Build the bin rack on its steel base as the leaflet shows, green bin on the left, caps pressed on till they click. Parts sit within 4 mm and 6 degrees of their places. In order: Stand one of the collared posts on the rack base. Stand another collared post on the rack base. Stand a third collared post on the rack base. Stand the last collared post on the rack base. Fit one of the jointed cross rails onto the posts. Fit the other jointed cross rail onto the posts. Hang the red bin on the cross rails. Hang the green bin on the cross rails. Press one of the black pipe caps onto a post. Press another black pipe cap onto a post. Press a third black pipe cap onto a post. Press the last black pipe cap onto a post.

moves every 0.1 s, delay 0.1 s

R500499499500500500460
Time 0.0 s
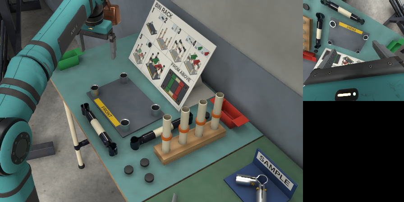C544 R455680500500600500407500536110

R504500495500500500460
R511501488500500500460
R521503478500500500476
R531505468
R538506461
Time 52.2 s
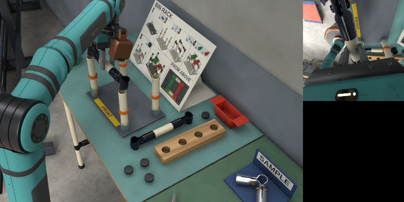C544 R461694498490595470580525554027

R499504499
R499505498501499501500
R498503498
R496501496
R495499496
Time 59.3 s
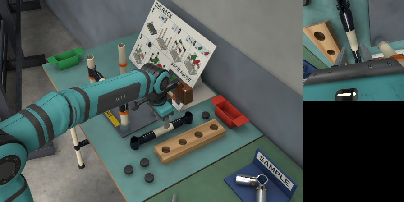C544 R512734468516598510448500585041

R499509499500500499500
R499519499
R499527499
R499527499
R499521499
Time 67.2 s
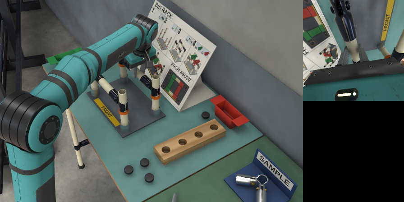C544 R488717517489598516417500444027

hold
hold
hold
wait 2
R500488499
R500476499500500500529
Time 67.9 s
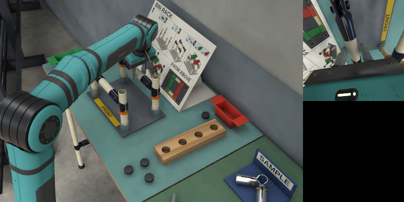C544 R488717517489598515417499444041

R504459498
R510451495
R525451490500500499500
R539459485
R551473481499500499500
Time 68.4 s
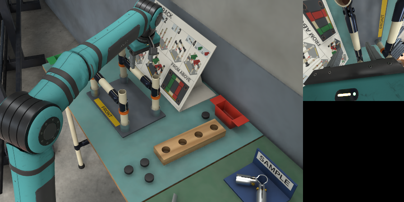C544 R495698514489598515417500444070

R558484479499501499500
R562494478498501499500
R563499476498501499500
R563503476498501498500
R563504476
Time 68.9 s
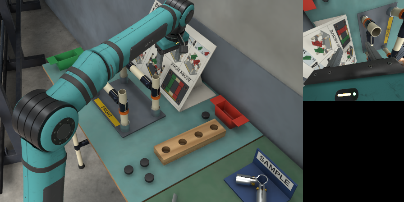C544 R522695505490599513417499445070

R562504477498501498500
R562505477
R562506477498501498500
R562508477
R560515478498502498500
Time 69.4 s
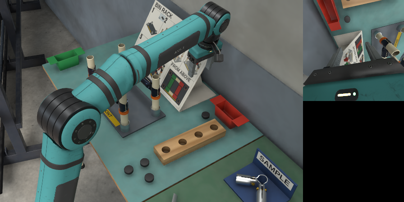C544 R550698495492599511416500446070

R557523479
R550534481498501498500
R542542483
R531550488
R524563490495502499500
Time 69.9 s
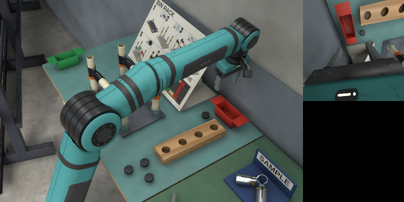C544 R571708488494598517416505446070

R515568494
R505547498
R498521496
R498512497
R499507499
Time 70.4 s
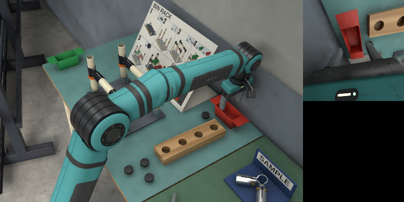C544 R575729486495599509415501448070

hold
hold
hold
R499508499
R499517499500501500500
R499524499
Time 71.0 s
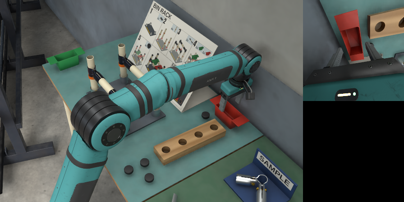C544 R575732486495599509415500448070

R499524499
R499519499
R499513499
R499506499
hold
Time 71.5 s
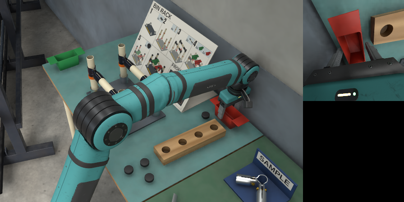C544 R575741486495599509414500448070

hold
R499498500500500500483
hold
hold
hold
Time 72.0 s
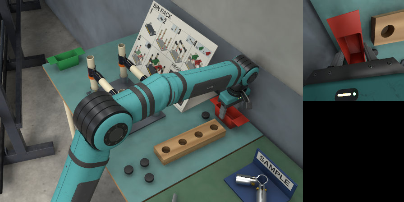C544 R575742486495599509414500448055

hold
R499499499500500500497
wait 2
R498488499
R497475499
R492458498500503500500
R484447496500506499500
R474443493500510499500
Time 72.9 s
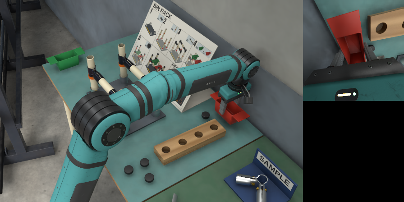C544 R573730485495600509413500451055

R465444491500514500500
R458451489500518500500
R454457488500521500500
R451462487500522500500
R449465487500523500500
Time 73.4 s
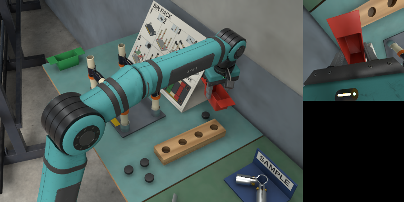C544 R556710481498600510403501476055

R448468489500523500500
R447468491500523500500
R447468494500523501500
R447468498500523501500
R447468502500522500500
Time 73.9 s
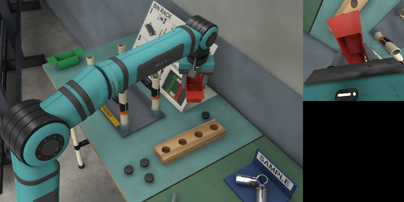C544 R533696478501600510401500511055

R447468505500522500500
R448468509500523500500
R448468512500523500500
R449469516500523500500
R450469519500523500500
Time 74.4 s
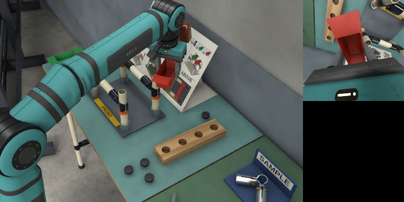C544 R511683482505600509410500544055

R450473521500523501500
R449479523500522501500
R450492523500521500500
R454507521500520500500
R463527516500518500500
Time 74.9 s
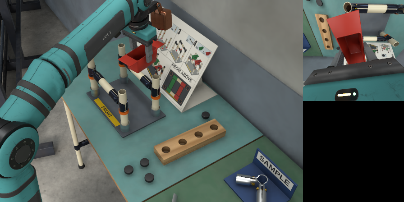C544 R489677492507600506430501571055

R473543512500516501500
R483552507500512500500
R491554503500508500500
R496547500
R499537499
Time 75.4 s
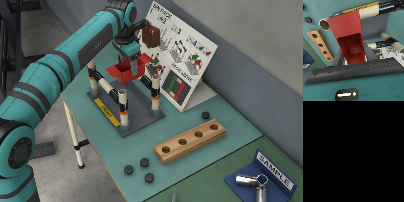C544 R482698495508600505443501582055

R500525499
R500515499
R500507499
hold
hold
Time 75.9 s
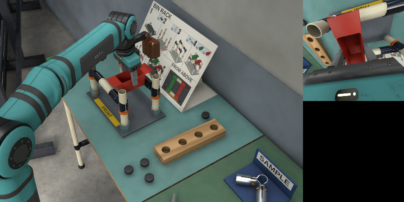C544 R482705495508600505443500582055

hold
R499508499501501500500
R499517499502501500500
R500523499
R500523499
R500518499
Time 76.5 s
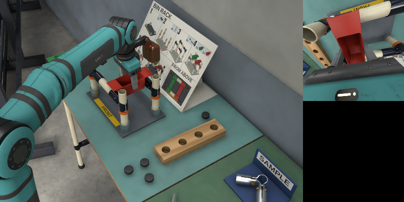C544 R482711495508599506444499583055

R499513499
R499507499
R499503499
R500501499
R500500499500500500513
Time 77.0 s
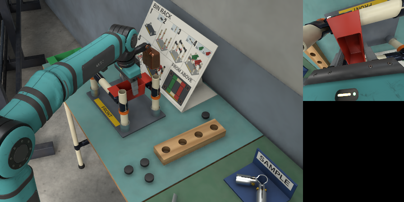C544 R482716495508599506444499583055

hold
hold
hold
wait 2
R499488499
R499477500
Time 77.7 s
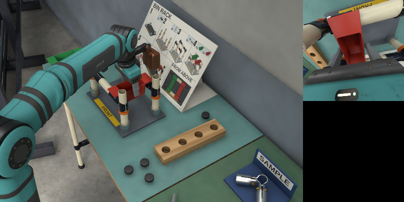C544 R482716495508599506444499583068

R498466502
R496463507500500500515
R489469520
R482480534
R476492547
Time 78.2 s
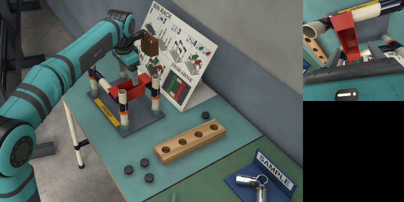C544 R479703501508599506444499583083

R472501553500501500500
R470508556
R469512556
R468514555501501500500
R467515554
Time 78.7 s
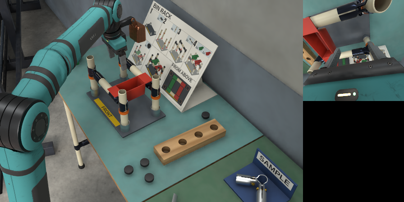C544 R466706526508599506445500584083

R464515551500501500500
R461515549500501500500
R458515546
R455515544
R452515541500501500500
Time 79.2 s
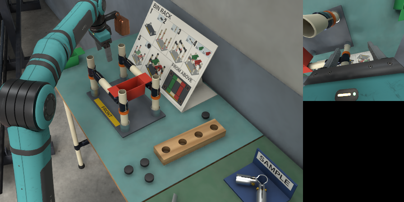C544 R449713547509599506446500584083

R450515538
R448515535
R446515532501501501500
R445514531
R445514529500501501500
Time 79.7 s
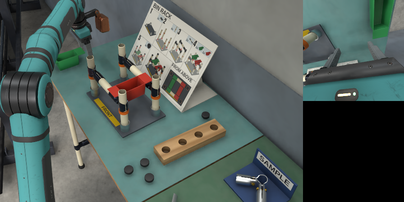C544 R426721563509599506447500585083

R447514527500501500500
R452514525
R461514520
R472514514
R484512508
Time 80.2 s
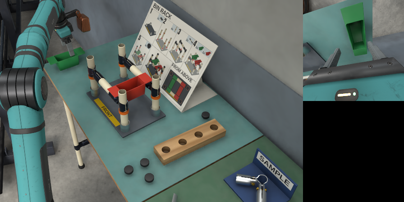C544 R406727574509599505448501586083

R491509503
R497505501
hold
hold
hold
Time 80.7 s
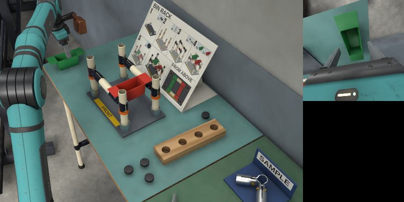C544 R404730575509599505448500586083

hold
hold
R501498498
R502498498
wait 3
R501508498
R501518498500500501500
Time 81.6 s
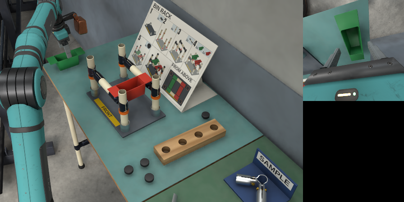C544 R404730575509599505448500586083

R501525498
R501524499
R500519499
R500512499
R500506499
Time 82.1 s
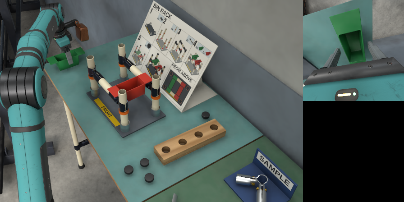C544 R405740575508600505448500586083

hold
hold
R501498499500500500470
hold
hold
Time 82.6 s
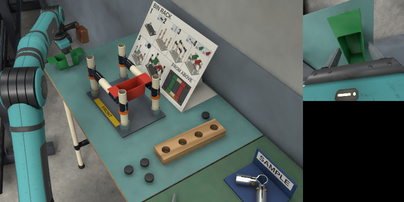C544 R405742575508600505448500586058

hold
hold
R500498498501500500497
hold
hold
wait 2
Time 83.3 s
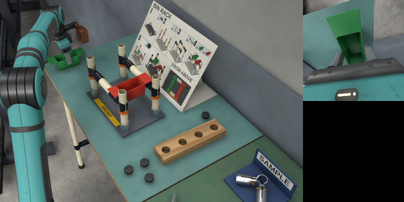C544 R405742575508599506448499586055

R501488499
R501475499
R504456496
R507444493
R513437487
R519437482
